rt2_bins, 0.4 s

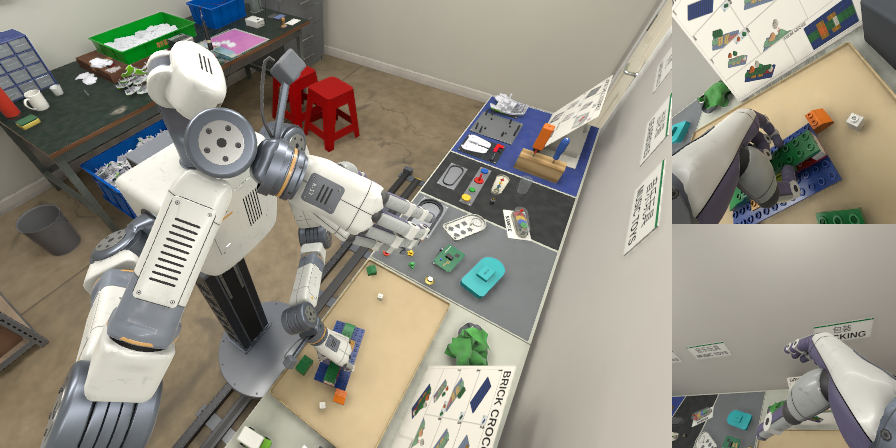R 485 7 724, 21 75 -62, 97 -24 4, 96, tips 15 -12 123, 21 106 124, 4 106 125, -13 107 122, -28 104 102. L 423 -41 41, 0 -2 -100, -97 -24 0, 16, tips 17 -25 107, 17 -67 108, 6 -45 63, -10 -43 56, -22 -42 50. Base. Camera 610 -297 1052, -37 53 -77, 82 57 0

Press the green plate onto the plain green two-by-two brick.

0 128 128 128 128 128 128 0 128 128 128 128 128 128 128 128 128 128 128 128 128 128 128 128 128 128 128 128 128 191 128 134 130 127 121 129 128 128 128 128 128 128 128 128 128 128 128 128
